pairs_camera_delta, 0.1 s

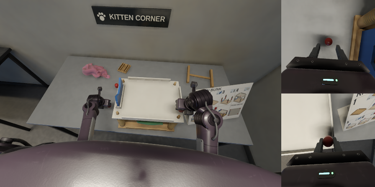R 227 83 626, 3 29 96, 99 8 -6, 32. L -270 81 892, 3 20 98, 100 8 -5, 54. Base. Camera 879, 0 -52 -85

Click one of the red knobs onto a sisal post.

R: position x=+0 y=+0 z=+0 grip=-32 | L: position x=+1 y=+1 z=+4 | base forward=+0 left=+0 turn_left=+0.0
